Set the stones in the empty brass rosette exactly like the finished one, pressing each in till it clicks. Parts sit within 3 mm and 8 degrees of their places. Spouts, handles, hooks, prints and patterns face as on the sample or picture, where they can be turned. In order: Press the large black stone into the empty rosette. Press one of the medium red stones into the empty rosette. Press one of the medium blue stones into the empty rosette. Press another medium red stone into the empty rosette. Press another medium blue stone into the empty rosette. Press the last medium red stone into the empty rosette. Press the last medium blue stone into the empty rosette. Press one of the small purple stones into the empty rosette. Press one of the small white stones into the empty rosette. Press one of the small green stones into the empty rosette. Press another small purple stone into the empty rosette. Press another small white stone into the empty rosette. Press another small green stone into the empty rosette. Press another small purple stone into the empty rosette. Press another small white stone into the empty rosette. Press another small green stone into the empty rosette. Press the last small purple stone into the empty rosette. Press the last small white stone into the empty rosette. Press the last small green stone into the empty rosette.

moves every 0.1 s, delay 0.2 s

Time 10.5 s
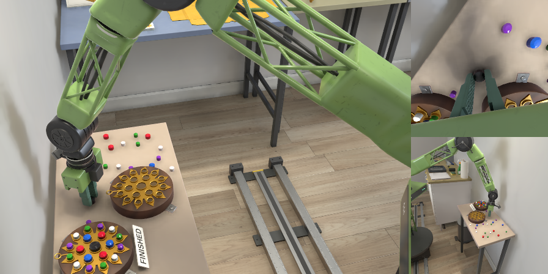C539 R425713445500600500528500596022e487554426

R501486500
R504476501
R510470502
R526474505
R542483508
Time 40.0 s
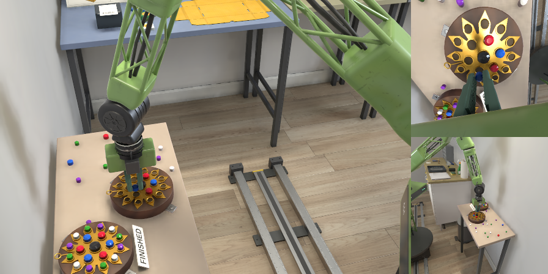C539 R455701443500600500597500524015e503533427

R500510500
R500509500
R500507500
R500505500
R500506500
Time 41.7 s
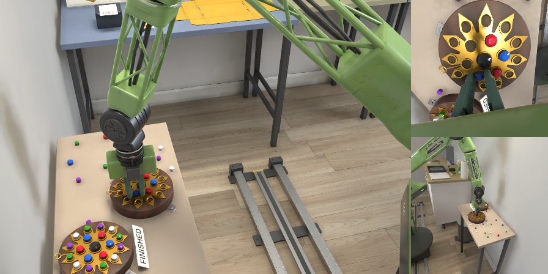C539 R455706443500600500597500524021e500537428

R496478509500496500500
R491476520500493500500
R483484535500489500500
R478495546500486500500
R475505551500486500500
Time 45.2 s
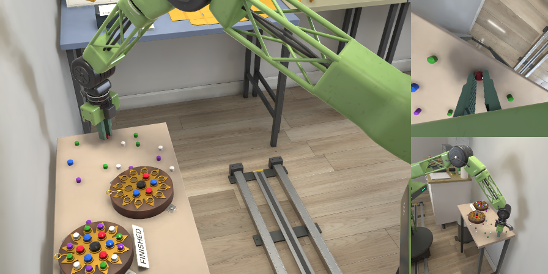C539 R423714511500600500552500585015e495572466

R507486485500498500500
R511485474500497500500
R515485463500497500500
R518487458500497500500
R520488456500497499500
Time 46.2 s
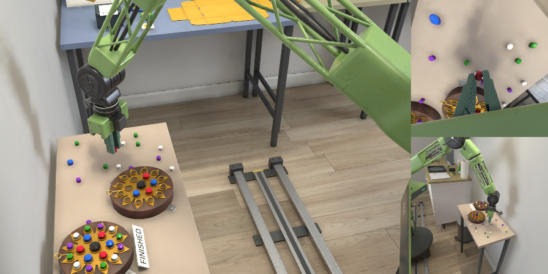C539 R436701479500600501544499590015e500548449

R520492455500498499500
R519495456500497499500
R516500463500497500500
R512505471499497500500
R508508484499497499500
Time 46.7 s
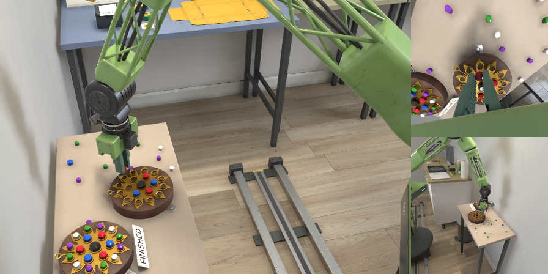C539 R447698455500600501539499592015e503536434

R503508493
R501505498
hold
hold
hold
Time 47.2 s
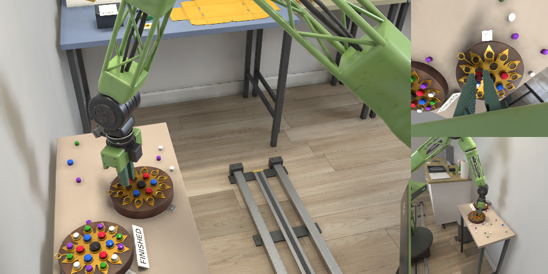C539 R449701449500600500536500593015e502536430

R500504500
R500508500
R500510500
R500509500
R500507500
R500506500
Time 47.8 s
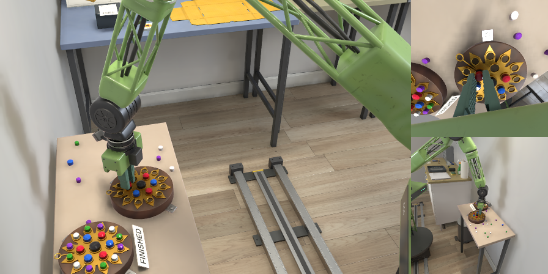C539 R449704449501600500536500593015e500538431

R500506500
R500507500
R499507500
hold
hold
R499505500
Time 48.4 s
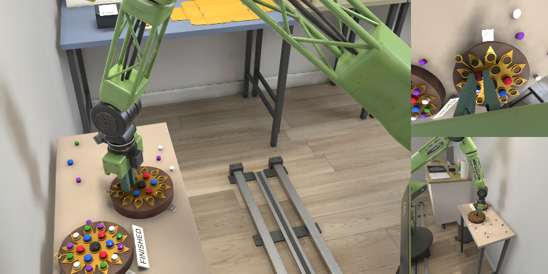C539 R449706449501600500537500593015e499540431

R499502500500499501510
R499502500500499501505
R500502500500500500500
R500500500
R500499500
R500493500
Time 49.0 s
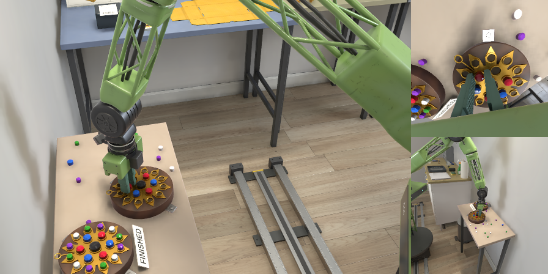C539 R449706449500600500536500593020e499540431

R499486501500500501508
R492479505
R483477511500500501500
R472485519501500501500
R462496526501500501500
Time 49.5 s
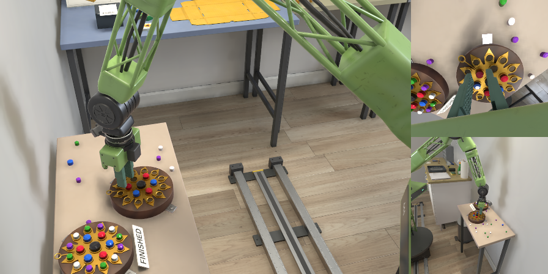C539 R447699451499600500536500593028e501536430

R457507529500500501500
R457511530500500502500
R458513530501500502500
R458515529501500502500
R458515528
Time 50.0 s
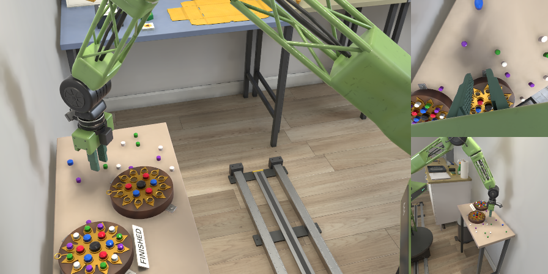C539 R427700465497600501536500593028e497545436

R459514528501500502500
R465513524501500502500
R473511519501500502500
R482508513
R489506508
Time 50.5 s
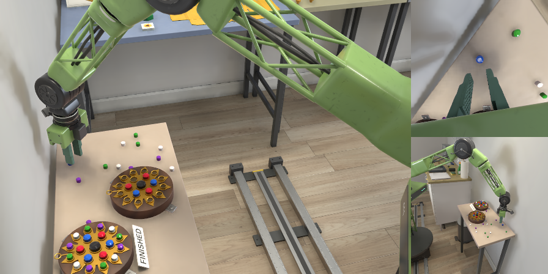C539 R406707479495600502536500593028e488563444

hold
R499501500500500501500
hold
hold
R500508501
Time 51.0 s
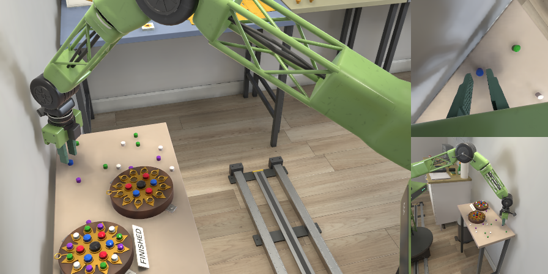C539 R402709481494600502536500593028e486569446

R500514501
R500514500
R500507499
hold
hold
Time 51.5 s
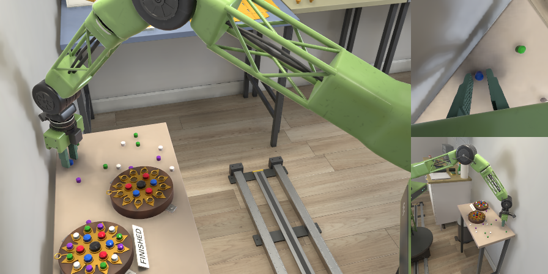C539 R402713482494600502536500593028e485572446

R500500500500500500472
hold
hold
hold
hold
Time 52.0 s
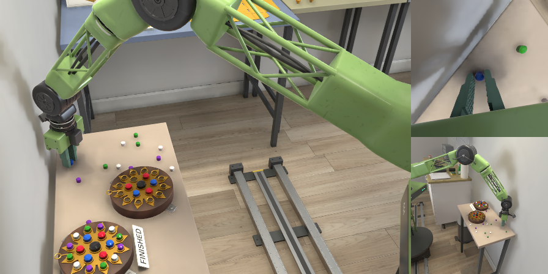C539 R402714482494600502536500593016e484572446

hold
hold
R501495500
R504489498500499500500
R514484493
R524484488500499500500
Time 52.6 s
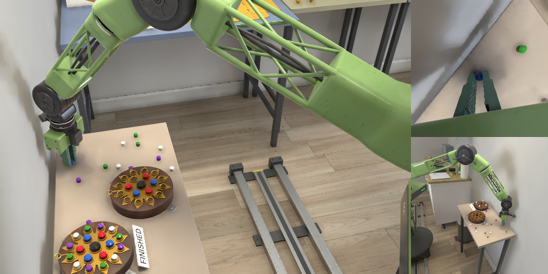C539 R402713481494600502536500593015e485572446

R534484483500498500500
R539485481500498500500
R542486479500498499500
R542487479
R542488479500499499500
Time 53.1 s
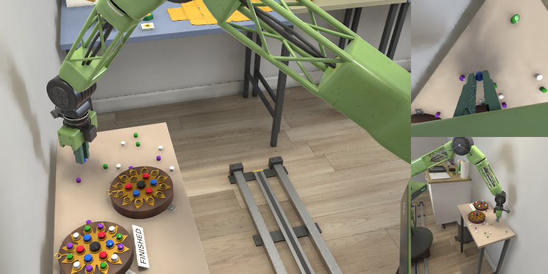C539 R416705475493600502533500594015e492556442

R543488479500498500500
R543490479
R542493480499498499500
R536499482
R527503486500499499500
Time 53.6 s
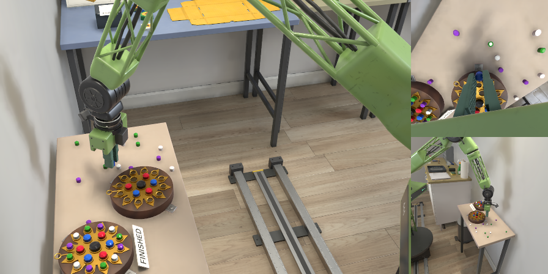C539 R439699463493600503531500595015e502539437

R516507492500499500500
R507508497500499500500
R502505499
hold
hold
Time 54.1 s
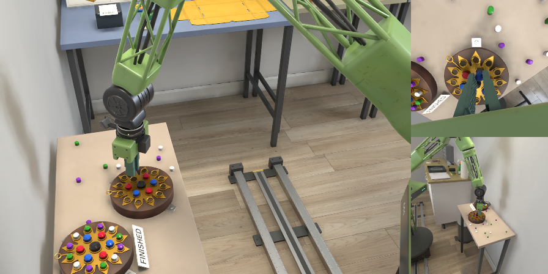C539 R451700457493600502528500596015e505534435

hold
R499505500
R500509500
R500510501
R500508501
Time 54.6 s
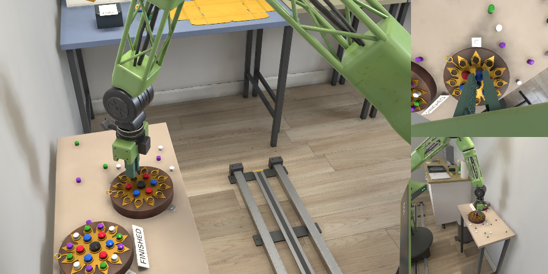C539 R451701457493600502528500596015e504535435

R499506500
R499506500
R500506500
R500508500
hold
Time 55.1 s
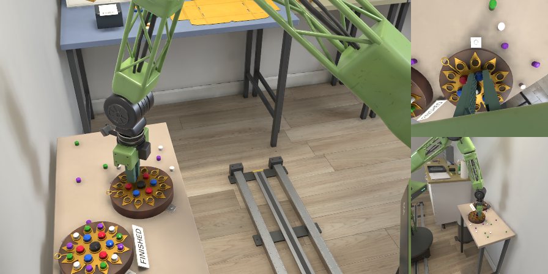C539 R451705457493600502528500596015e502538436

hold
R500505500
R500502500500499500510
R500501500500499500506
R500501500500500500500
hold
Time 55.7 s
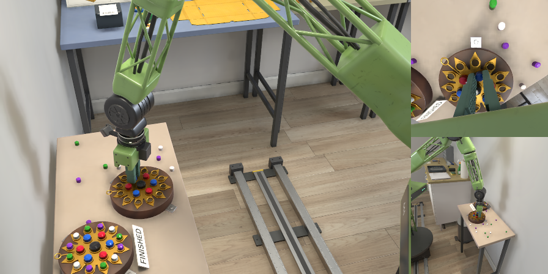C539 R451706457493600502528500596015e502538436

R500499500
R500495500
R500489501500501500500
R498482507500504499500
R495481515499507499500
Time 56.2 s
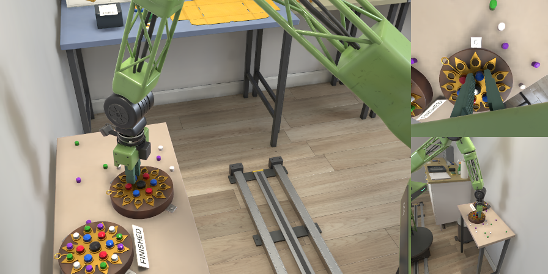C539 R451705457493600502528500596021e502538436

R493492526499511498500
R491504535499513497500
R490511533499514497500
R493510526499514498500
R496508516499512498500
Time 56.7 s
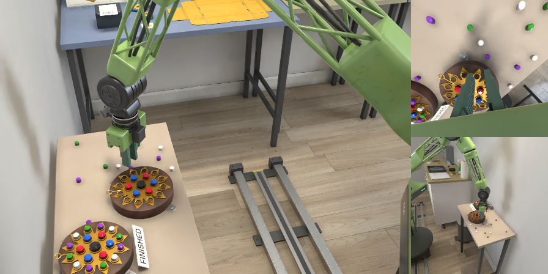C539 R448701469497600501544500590021e505538441

R497506508499510499500
R499503503
R500501501500502500500
hold
hold
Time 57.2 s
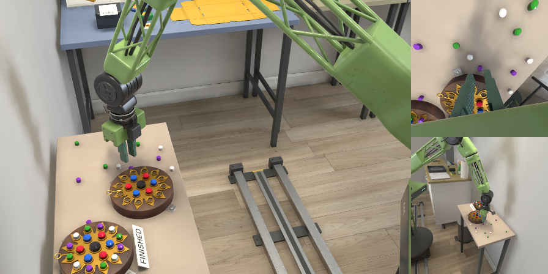C539 R446704475500600500559500581021e503543447

R500505500
R500511500
R500517500
R501519500
R500518500
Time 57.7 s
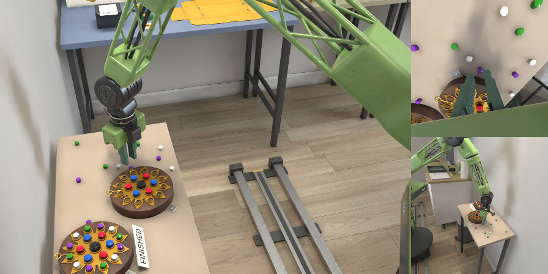C539 R446707475500600500559500581021e502545447

R500514500
R500508500
R500503500
hold
R500500500500500500479
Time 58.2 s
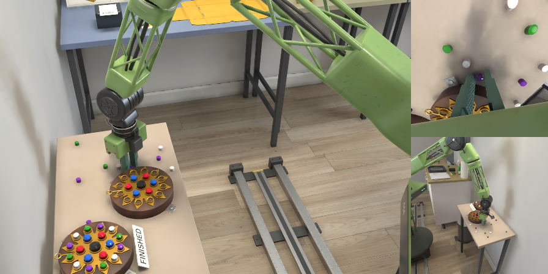C539 R446714475500600500559500581021e499551449

hold
hold
hold
hold
hold
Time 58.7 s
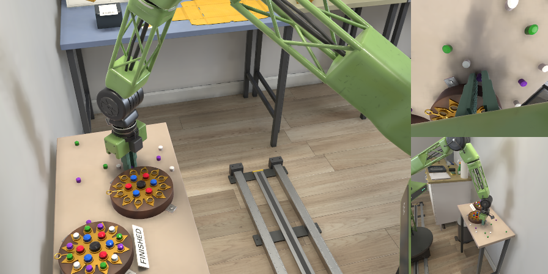C539 R446714475500600500559500581011e498551449

R500499500
R500494500
R500487500
R501477499
R503471497
R511470491
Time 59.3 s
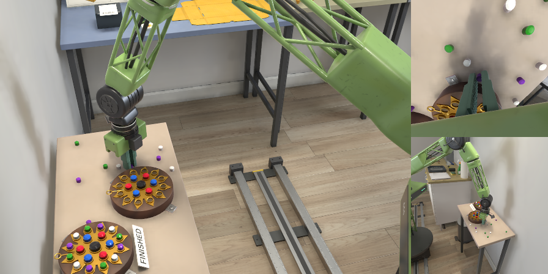C539 R446712475500600500559500581011e500549449

R519475484
R522488480
R520501481
R514507487
R508505493
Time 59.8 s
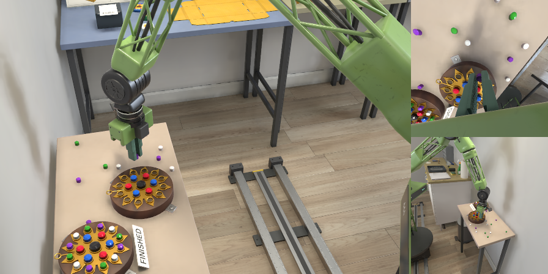C539 R453699469499600500559500581011e507536443

R503503497
hold
hold
hold
R500504500
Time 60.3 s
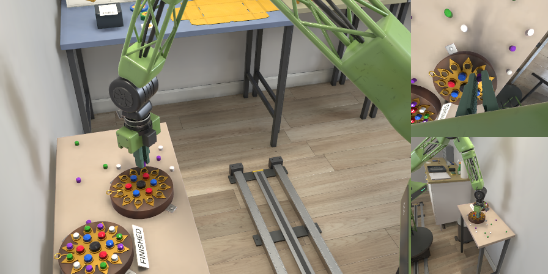C539 R457701465500600500559500581011e507536442

R500508500
R500510500
R500508500
R500506500
R500506500
R500507500
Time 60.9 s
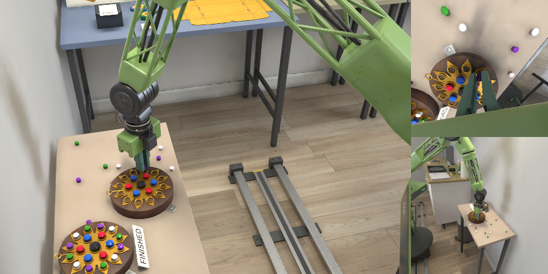C539 R457704465500600500559500581011e505538443

R500507500
R500506500
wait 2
R500504500
R500502500500500500510
R500501500500500500505
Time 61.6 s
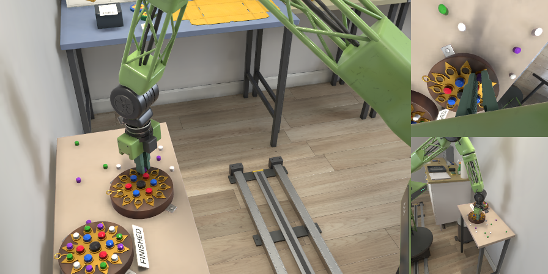C539 R457706465500600500559500581011e504540443

hold
hold
R500500500
R500494500
R501488501500499500508
R507481503500496500500
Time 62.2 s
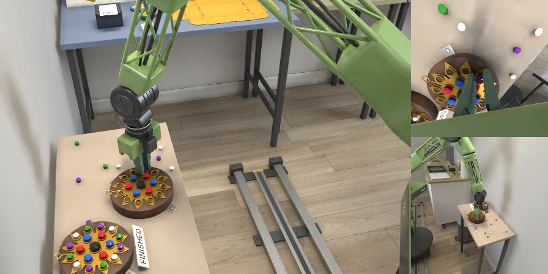C539 R457706465500600500559500581016e504540443

R514480507500493500500
R526488514500489500500
R535500519500487500500
R534509518500486500500
R526510513500486500500
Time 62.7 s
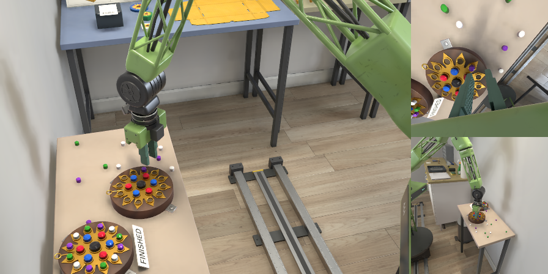C539 R463698468500600500551500586024e511533444

R515511507500488499500
R507508504500490499500
R502504501
hold
R500500500500500500500
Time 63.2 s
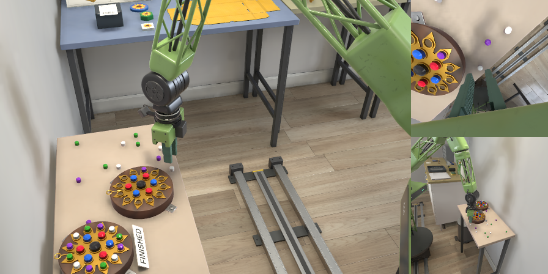C539 R475703475500600500529500596024e514533452

hold
hold
R500505500
R500511500
R500518500
R500520500
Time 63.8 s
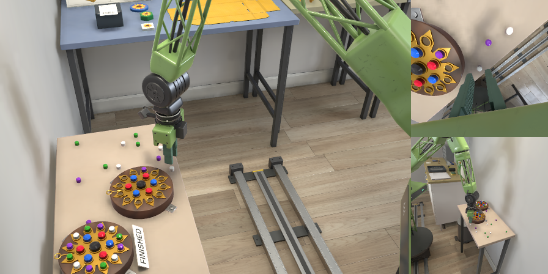C539 R475705475500600500528500596024e513534452

R500518500
R500513500
R500508500
R500504500
hold
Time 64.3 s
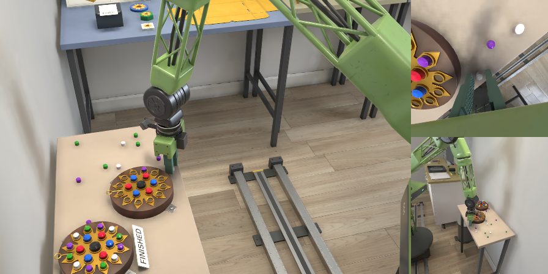C539 R475713475500600500528500596024e509541455

R500500500500500500476
hold
hold
hold
hold
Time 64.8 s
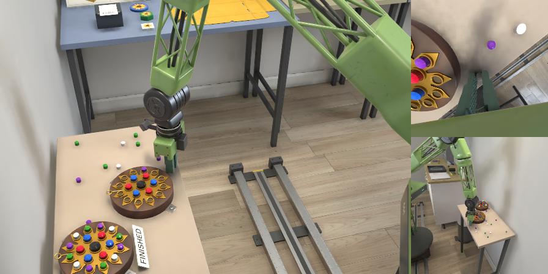C539 R475714475500600500528500596012e508542455

hold
R500499500500499500500
R500494500500495500500
R500486500500491500500
R500476499500488500500
